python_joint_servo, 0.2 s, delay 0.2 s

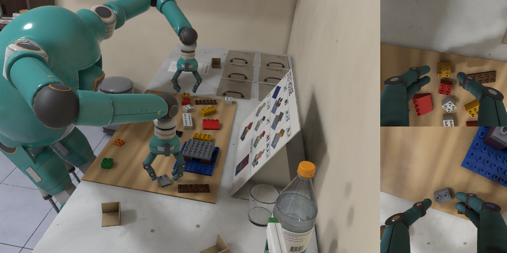R joints 105 73 -88 109 90 -73 34, 489 -228 41, 0 -1 -100, 90 44 0, 46, tips 0 -32 145, 12 31 146, -12 31 146. L joints 92 98 -80 124 -90 70 56, 409 348 54, 0 1 -100, 99 13 0, 51, tips 0 35 146, 12 -34 146, -12 -34 146. Torso joints 383. Base. Camera 738 -1040 739, -18 83 -52, 97 24 4
right.servo_j([1.834, 1.268, -1.537, 1.904, 1.569, -1.268, 0.586])
right.gripper.move(0.046)
right.move_thumb(0.000, -0.032, 0.145)
right.move_index(0.012, 0.031, 0.146)
right.move_middle(-0.012, 0.031, 0.146)
left.servo_j([1.606, 1.712, -1.393, 2.160, -1.575, 1.221, 0.973])
left.gripper.move(0.051)
left.move_thumb(0.000, 0.035, 0.146)
left.move_index(0.012, -0.034, 0.146)
left.move_middle(-0.012, -0.034, 0.146)
torso.move(0.383)
base.move(0.000, 0.000, 0.000)

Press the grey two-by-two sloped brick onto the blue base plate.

right.servo_j([1.810, 1.255, -1.543, 1.898, 1.537, -1.243, 0.606])
right.gripper.move(0.021)
right.move_thumb(0.000, -0.019, 0.144)
right.move_index(0.012, 0.019, 0.146)
right.move_middle(-0.012, 0.019, 0.146)
left.gripper.move(0.052)
